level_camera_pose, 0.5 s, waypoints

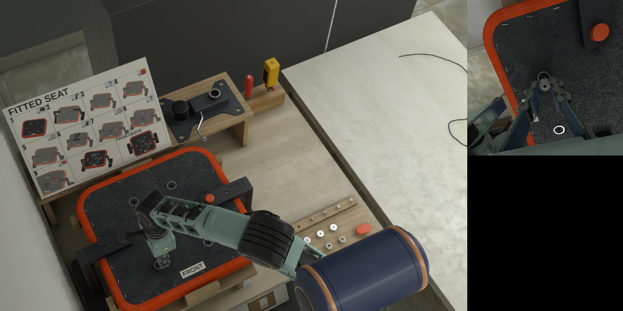R -146 1594 687, 0 100 0, -47 0 88, 21. Base. Camera 1865, 3 84 54, 100 -3 0
R464899422500600500453500588021 B500500500

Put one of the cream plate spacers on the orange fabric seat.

R462902421500600500453501588012
